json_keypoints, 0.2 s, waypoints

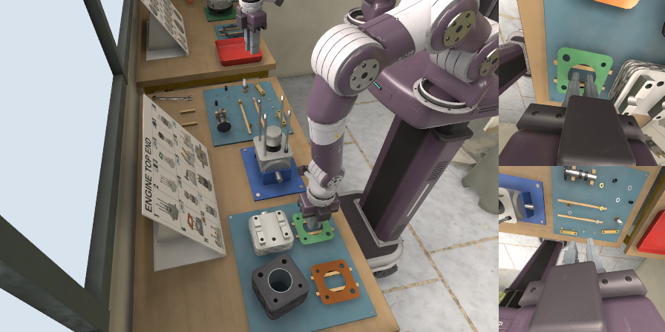R 390 -280 282, 0 0 -100, 34 -94 0, 20. L 333 244 29, 0 0 -100, 100 0 0, 13. Base. Camera 587 657 787, -12 -65 -75, -98 21 -2
{"right": {"points": [389.9, -280.7, 401.9, 382.7, -261.6, 282.0, 396.4, -299.1, 281.8]}, "left": {"points": [333.9, 244.1, 148.9, 350.0, 243.9, 28.8, 317.0, 243.9, 29.0]}, "base": [0.0, 0.0, 0.000]}

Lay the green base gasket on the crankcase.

{"right": {"points": [389.9, -280.6, 401.9, 382.6, -261.4, 282.0, 396.3, -298.9, 281.8]}, "left": {"points": [333.5, 244.0, 137.1, 349.8, 243.9, 17.1, 316.9, 243.8, 17.1]}, "base": [-0.1, 0.0, 0.000]}
